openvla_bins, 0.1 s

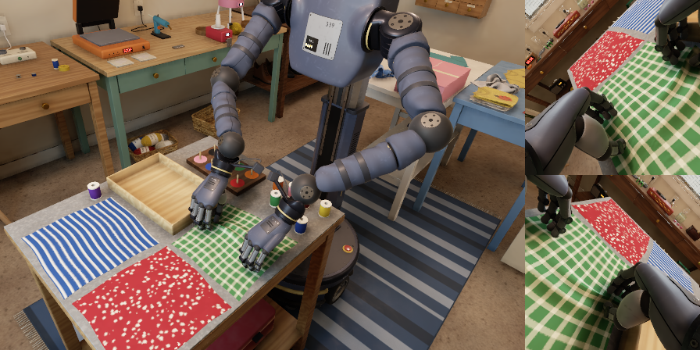R -137 132 1043, -5 83 56, -52 45 -72, 18, tips 16 36 121, 21 67 124, 4 72 124, -12 72 122, -27 74 109. L -14 207 951, -12 79 60, 82 -27 51, 41, tips 14 -17 124, 21 -73 125, 4 -74 125, -12 -72 122, -28 -74 109. Base. Camera 1525, 7 -80 -59

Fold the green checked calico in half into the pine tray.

128 128 128 128 128 128 0 127 125 130 128 128 128 128 128 128 128 126 128 128 126 128 128 128 128 128 128 128 86 128 122 127 128 132 128 128 130 128 128 129 128 128 130 128 128 128 128
